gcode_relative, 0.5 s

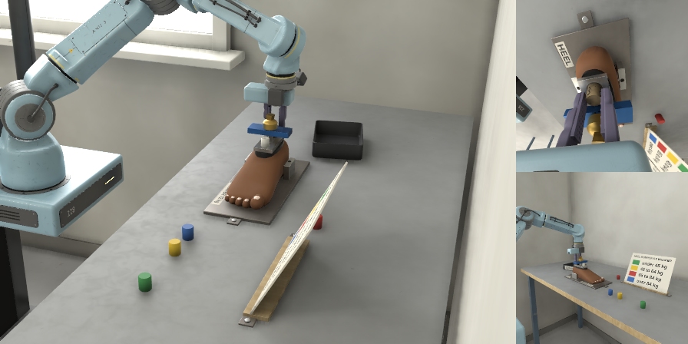R 621 130 114, 0 0 -100, 100 0 0, 20. Camera 1025 -1303 667, -27 87 -41, 95 31 2

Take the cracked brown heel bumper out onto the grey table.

G91 G1 X-45.6 Y58.5 Z15.9 A0.0 B0.0 C0.0 S12.7
